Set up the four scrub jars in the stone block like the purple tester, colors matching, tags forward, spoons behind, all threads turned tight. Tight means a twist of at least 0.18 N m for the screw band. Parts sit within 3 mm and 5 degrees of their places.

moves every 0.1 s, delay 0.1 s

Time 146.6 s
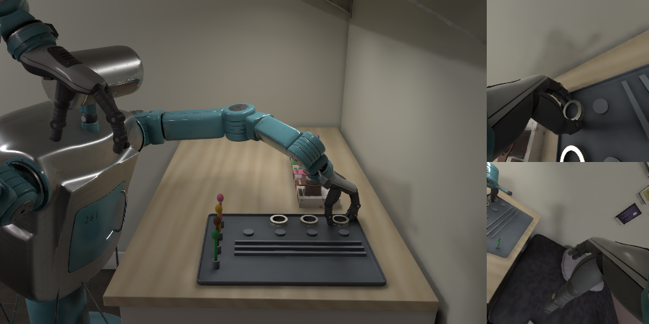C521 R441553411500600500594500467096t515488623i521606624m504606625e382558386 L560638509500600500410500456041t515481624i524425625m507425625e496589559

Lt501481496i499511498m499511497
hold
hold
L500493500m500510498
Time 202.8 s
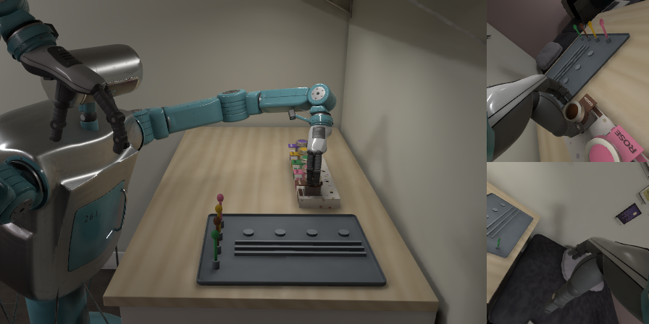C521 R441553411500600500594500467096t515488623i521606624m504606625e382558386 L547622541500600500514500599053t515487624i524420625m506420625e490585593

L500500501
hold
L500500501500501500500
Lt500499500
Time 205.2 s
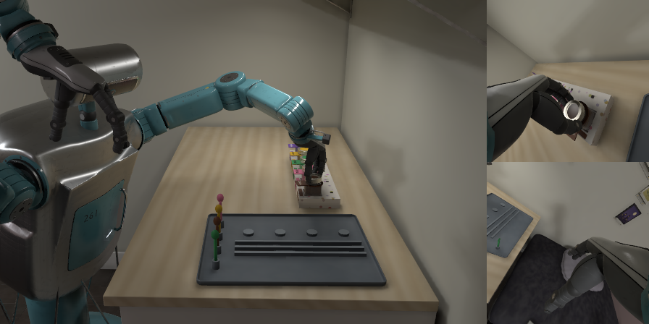C521 R441553411500600500594500467096t515488623i521606624m504606625e381558386 L547622541500600500453500412043t514482625i524424625m506424625e491571578

Lt502483496i499507499m500506498
L500500500501506500500t502482496i499510498m500509498
L501500501500518500500i499511498m500510498
L501500501500532501500e493498529
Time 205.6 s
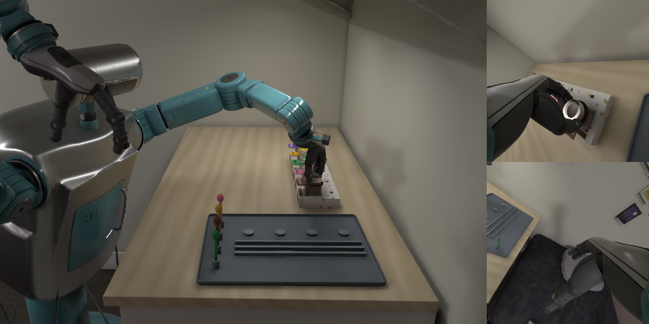C521 R441553411500600500594500467096t515488623i521606624m504606625e381558386 L547622541500600500443500418040t515480624i524425625m506425624e490570580

L500500500500544501500t502482496
L500500500500551500500e486505547
L500500500499553500500
L500500500500554500500e484512542
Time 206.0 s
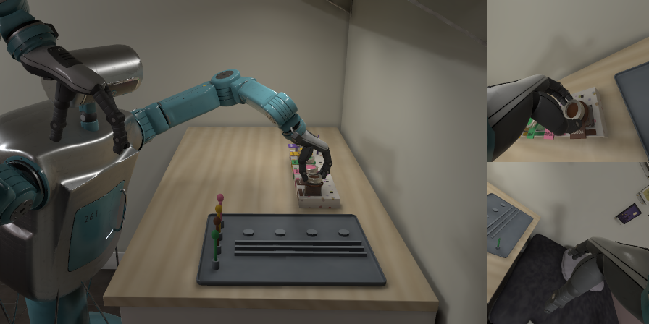C521 R441553411500600500594500467096t515488623i521606624m504606625e382558386 L547622541500600500404500474040t516480624i524425625m506426625e485572598

L500500500500554500500
L500500500500553500500
L500501500499551500500
L500500500499549500500t500482496e498510507
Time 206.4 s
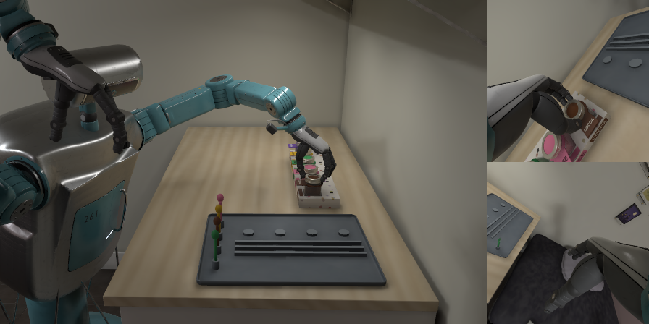C521 R441553411500600500594500467096t515488623i521606624m504606625e382558386 L546622541500600500412500548040t516480624i524425625m506426625e480579609

L500500500500548500500
L500500500500548499500e512516489
L500501500500551500500
L500501500500552500500t500486498i499508499m500506499
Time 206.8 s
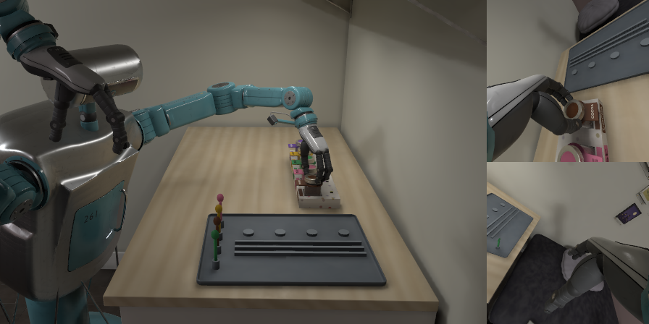C521 R441553411500600500594500467096t515488623i521606624m504606625e382558386 L547622541500600500464500593040t515480624i524425625m506426625e484585605

L499500499500545500500t500495500i500503500m500502500
L499500499500534499500t500501500i500499500m500499500
L500500500500519499500i500498500
L500500500t501501500i500497500m500498500
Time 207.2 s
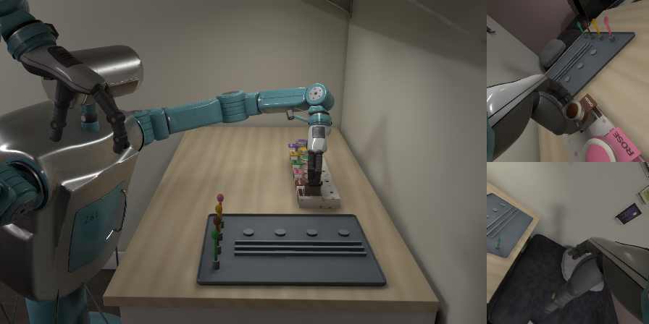C521 R441553411500600500594500467096t515488623i521606624m504606625e382558386 L547622541500600499514501599044t515483624i524424625m506425625e490586593

Lt500501500i500497500m500497500
Lt500503500i500497500m500496500
Li500499500m500498500
Lm500499500
